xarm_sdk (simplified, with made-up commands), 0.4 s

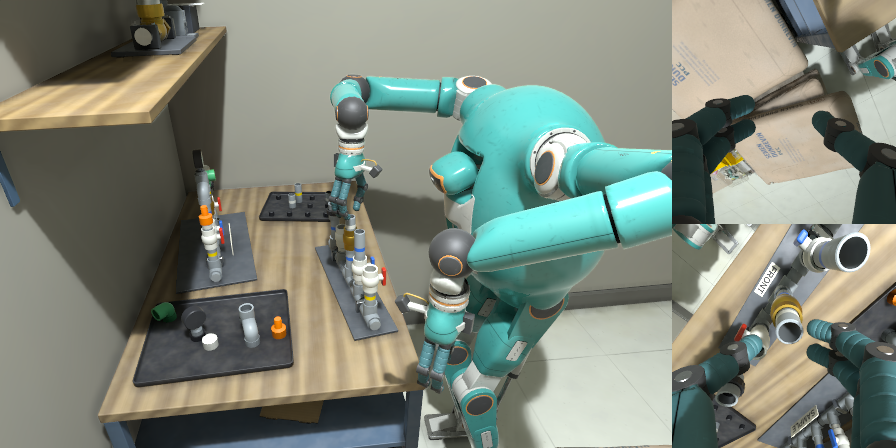R 397 -2 226, 3 3 -100, 68 73 4, 37, tips 0 -27 145, 12 27 147, -12 27 146. L 304 445 143, 0 -1 -100, -59 -80 1, 48, tips 0 33 145, 12 -32 146, -12 -32 147. Base. Camera 522 987 745, -8 -87 -49, -99 10 -3
right.set_servo_cartesian([397.5, -2.1, 225.7, 177.7, 0.3, 137.3])
right.set_gripper_position(252)
right.move_thumb(0.0, -27.3, 145.1)
right.move_index(11.5, 27.1, 146.6)
right.move_middle(-11.5, 27.2, 146.2)
left.set_servo_cartesian([304.2, 444.6, 143.3, 179.7, -0.5, -36.4])
left.set_gripper_position(324)
left.move_thumb(0.0, 32.8, 145.2)
left.move_index(11.5, -32.3, 146.4)
left.move_middle(-11.5, -32.5, 147.0)
base.move(0.0, 0.0, 0.0)

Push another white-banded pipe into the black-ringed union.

right.set_servo_cartesian([418.4, -73.0, 257.9, 178.4, 0.2, 132.7])
right.set_gripper_position(256)
right.move_thumb(0.0, -28.6, 145.2)
right.move_index(11.5, 27.1, 146.4)
right.move_middle(-11.5, 27.5, 146.2)
left.set_servo_cartesian([304.0, 444.5, 142.8, 179.6, -0.5, -36.4])
left.set_gripper_position(323)
left.move_thumb(0.0, 33.0, 145.2)
left.move_index(11.5, -32.3, 146.3)
left.move_middle(-11.5, -32.4, 147.0)
